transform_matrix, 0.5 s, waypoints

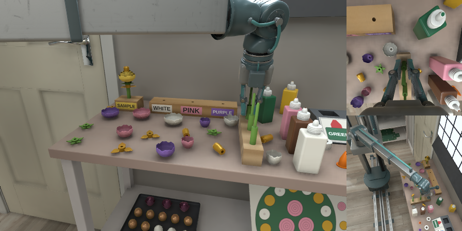R 802 543 868, 0 26 -97, 100 0 0, 14. Base. Camera 737 -37 1077, -22 90 -38, 97 23 -1
matrix: -0.005 1.000 0.001 0.802 0.966 0.005 0.258 0.543 0.258 0.003 -0.966 0.868; gripper: 0.014
base: 0.000 0.000 0.000

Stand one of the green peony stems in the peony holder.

matrix: -0.005 1.000 0.001 0.802 0.966 0.005 0.258 0.543 0.258 0.003 -0.966 0.885; gripper: 0.007
